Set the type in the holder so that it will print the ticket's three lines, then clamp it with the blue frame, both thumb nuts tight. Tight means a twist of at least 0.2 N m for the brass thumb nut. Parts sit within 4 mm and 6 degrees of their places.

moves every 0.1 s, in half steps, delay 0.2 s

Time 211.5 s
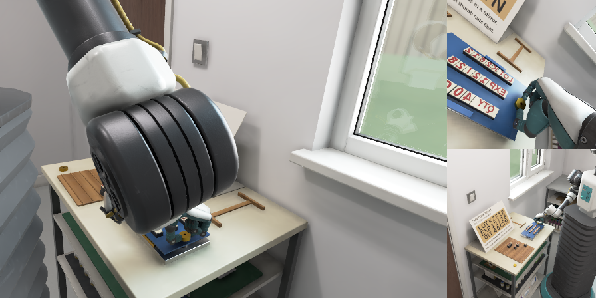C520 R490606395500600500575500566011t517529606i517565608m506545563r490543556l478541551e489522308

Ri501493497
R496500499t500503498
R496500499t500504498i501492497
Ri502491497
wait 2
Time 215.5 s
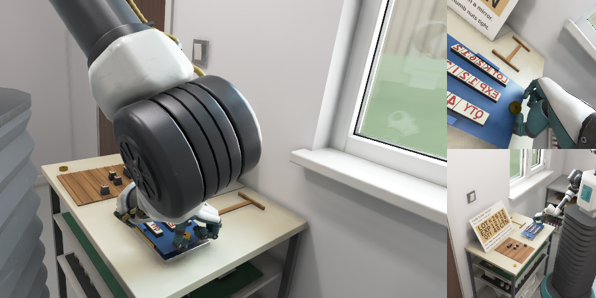C520 R494608395500600499576500566020t514522606i517571607m506543574r490540566l478539559e493521310

R476496535
R465498504t504502499
R458498471t501501499
R480498462t499500500
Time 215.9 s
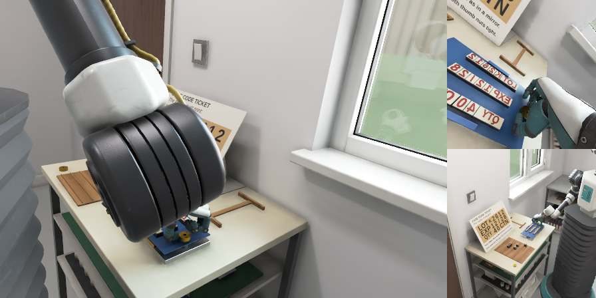C520 R489607400500600500575500566020t517522607i517571607m506543574r490540566l478539559e487527312

R507496471
R526498478
R527500472t499500500
R520500465i499497500
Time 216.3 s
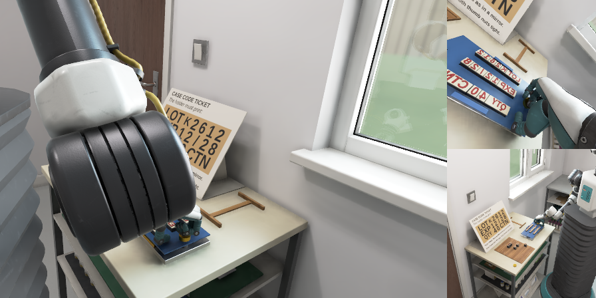C520 R485607396500600500575500566020t518523606i517572608m506543574r490540566l478539559e483527307

R519498471
R532498503i500496499
R539498535
R517498541i500500499
